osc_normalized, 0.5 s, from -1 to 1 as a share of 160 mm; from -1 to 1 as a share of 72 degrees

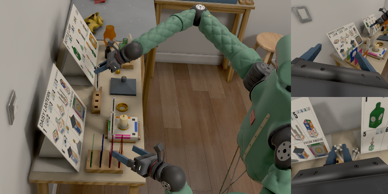R 839 -397 946, 81 -2 -58, -3 -100 0, 19. L 717 229 1038, 74 -67 -11, -64 -63 -43, 110. Camera 800 1238 2115, -10 -77 -63, -99 6 9

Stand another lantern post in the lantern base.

[-0.157, 0.252, 0.669, 0.002, 0.001, 0.001, 0.99, 0.001, 0.002, -0.001, 0.000, 0.000, 0.000, -1.00]
